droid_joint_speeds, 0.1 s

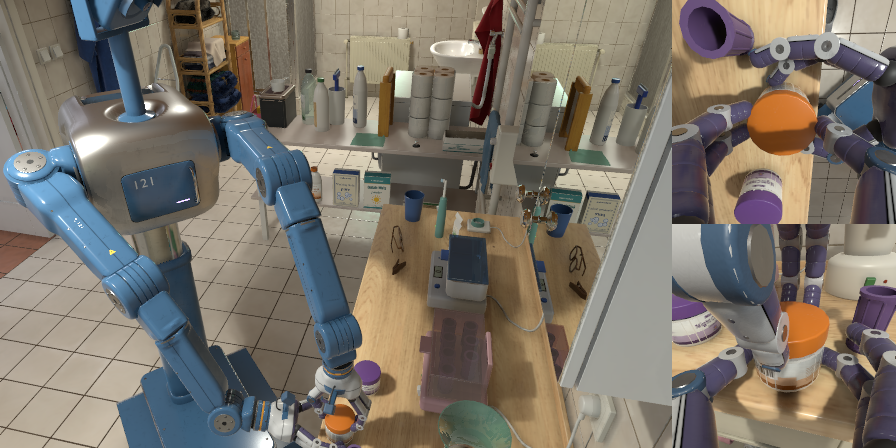R joints 68 -19 39 130 -53 -73, 644 161 824, 51 83 -20, 85 -53 0, 66, tips 0 -33 145, 12 63 147, -12 38 146. L joints 101 -7 58 2 -42 47, 650 160 857, 1 0 -100, -75 -66 -1, 54, tips 0 35 145, 12 -35 146, -12 -37 146. Torso joints 821. Camera 1185 -177 1733, -72 45 -54, 54 84 -1

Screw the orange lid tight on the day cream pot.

[-0.01, 0.00, -0.02, -0.01, 0.01, 0.01, 0.59, 0.000, 0.000, 0.000, 0.000, 0.000, 0.000, 0.000, 0.000, 0.000, 0.03, 0.02, 0.08, 0.03, 0.05, -2.14, 0.69, 0.000, 0.000, 0.000, 0.000, 0.000, 0.000, 0.000, 0.000, 0.000, 0.000]
